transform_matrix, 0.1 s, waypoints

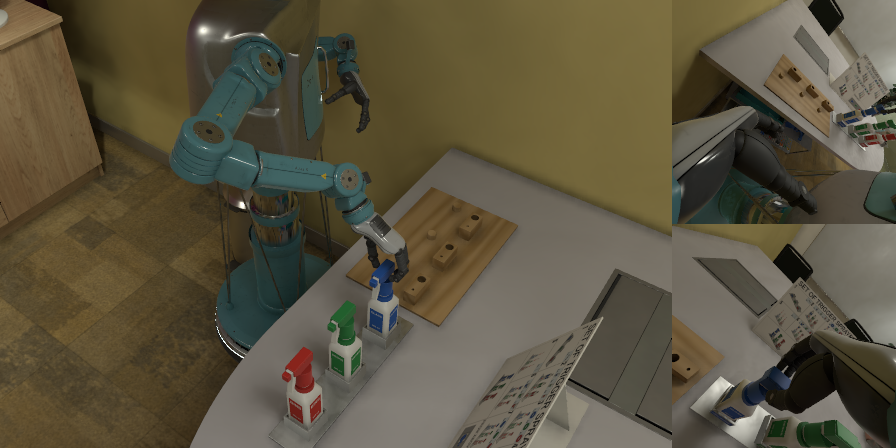R 369 -479 233, 1 0 -100, 89 -47 1, 32, tips 15 23 124, 21 70 126, 4 70 125. L 190 133 183, -32 -92 -22, -80 14 58, 96, tips 15 12 123, 21 -106 124, 4 -106 125. Base. Camera 428 -1448 1281, -12 71 -69, 99 16 -1
right matrix: 0.465 0.885 0.009 0.369 0.885 -0.465 -0.004 -0.479 0.001 0.010 -1.000 0.233; gripper: 0.032; thumb: 0.015 0.023 0.124; index: 0.021 0.070 0.126; middle: 0.004 0.070 0.125
left matrix: 0.501 -0.804 -0.320 0.190 -0.363 0.140 -0.921 0.133 0.785 0.578 -0.222 0.183; gripper: 0.096; thumb: 0.015 0.012 0.123; index: 0.021 -0.106 0.124; middle: 0.004 -0.106 0.125
base: 0.000 0.000 0.000

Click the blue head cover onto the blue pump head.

right matrix: 0.465 0.885 0.009 0.369 0.885 -0.465 -0.004 -0.479 0.001 0.010 -1.000 0.248; gripper: 0.045; thumb: 0.015 0.015 0.124; index: 0.021 0.078 0.126; middle: 0.004 0.078 0.125
left matrix: 0.495 -0.807 -0.322 0.191 -0.356 0.149 -0.922 0.133 0.793 0.571 -0.213 0.183
